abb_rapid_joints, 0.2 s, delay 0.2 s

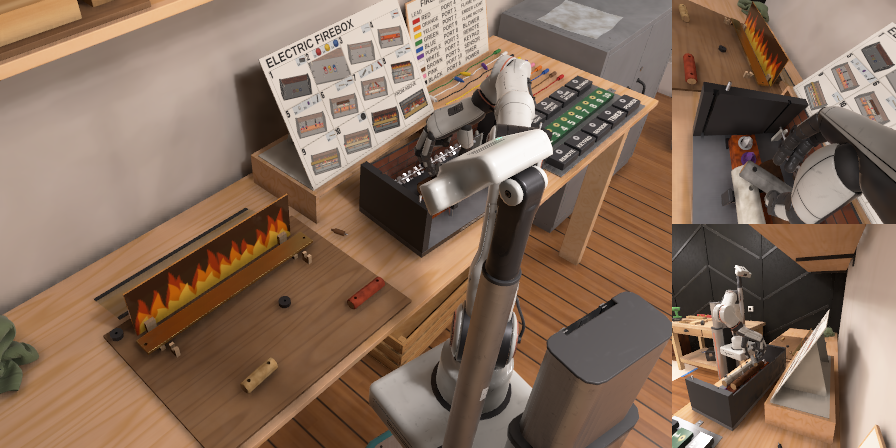R joints 45 26 79 4 103 -139, 537 -299 153, -1 1 -100, 56 83 0, 38, tips 21 36 176, 34 95 178, 9 96 178, -14 57 91, -30 56 83. Torso joints 411. Base. Camera -438 666 1199, 61 -40 -68, -54 -84 0
MoveAbsJ [45.1,25.8,79.1,4.4,102.6,-139.2], vmax, fine, tool0;
g_MoveTo 38.1;
Set_thumb [21.3,36.1,176.3];
Set_index [33.9,95.2,177.7];
Set_middle [8.7,95.9,178.1];
Set_ring [-13.8,57.3,90.7];
Set_little [-30.3,56.1,83.1];
Set_torso [410.6];
Set_base [0.0,0.0,0.0];

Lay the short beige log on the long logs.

MoveAbsJ [39.6,17.6,82.1,7.5,98.3,-124.3], vmax, fine, tool0;
g_MoveTo 37.3;
Set_thumb [21.2,37.0,176.3];
Set_index [33.9,95.1,177.7];
Set_middle [8.7,95.8,178.1];
Set_ring [-13.8,57.3,93.7];
Set_little [-30.3,55.1,85.1];
